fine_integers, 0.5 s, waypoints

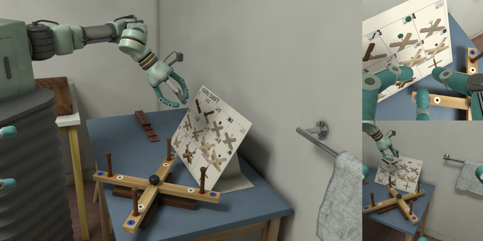R 390 -199 1168, 43 90 -7, 82 -42 -39, 142, tips 0 -82 147, 71 41 147, -71 41 147. L 467 391 1071, 60 24 -76, 64 -72 28, 29, tips 0 23 146, 20 -11 147, -19 -11 146. Base. Camera 929 -554 1477, -40 82 -42, 89 45 2
39023,-19903,116827,-16776,-6327,-12098,14210,0,-8181,14668,7072,4082,14673,-7072,4081,14673,46734,39080,107103,26848,11724,10748,2927,0,2262,14633,2001,-1136,14652,-1933,-1107,14649,0,0,0

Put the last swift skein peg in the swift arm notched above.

done
